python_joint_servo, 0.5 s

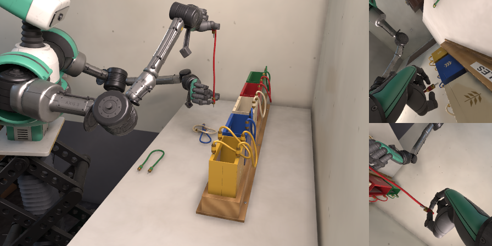R joints 85 27 -40 85 91 -59 -105, 630 -9 444, 89 42 -18, -45 88 -15, 0, tips 18 36 106, 20 56 108, 6 45 63, -10 43 56, -22 42 50. L joints 57 27 -44 75 129 -49 -164, 642 -10 187, 77 -64 -3, 64 77 -2, 10, tips 17 -29 107, 18 -65 108, 6 -43 74, -10 -40 66, -21 -39 60. Torso joints 248. Base. Camera 388 -1157 641, 11 90 -42, 99 -12 -1
right.servo_j([1.488, 0.473, -0.690, 1.485, 1.588, -1.022, -1.838])
right.gripper.move(0.000)
right.move_thumb(0.018, 0.036, 0.106)
right.move_index(0.020, 0.056, 0.108)
right.move_middle(0.006, 0.045, 0.063)
right.move_ring(-0.010, 0.043, 0.056)
right.move_little(-0.022, 0.042, 0.050)
left.servo_j([0.986, 0.468, -0.771, 1.301, 2.246, -0.853, -2.860])
left.gripper.move(0.010)
left.move_thumb(0.017, -0.029, 0.107)
left.move_index(0.018, -0.065, 0.108)
left.move_middle(0.006, -0.043, 0.074)
left.move_ring(-0.010, -0.040, 0.066)
left.move_little(-0.021, -0.039, 0.060)
torso.move(0.248)
base.move(0.000, 0.000, 0.000)

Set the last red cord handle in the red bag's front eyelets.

right.move_thumb(0.018, 0.048, 0.101)
right.move_index(0.022, 0.041, 0.097)
right.move_middle(0.006, 0.044, 0.063)
left.gripper.move(0.001)
left.move_thumb(0.017, -0.034, 0.107)
left.move_index(0.018, -0.056, 0.108)
left.move_little(-0.021, -0.039, 0.059)
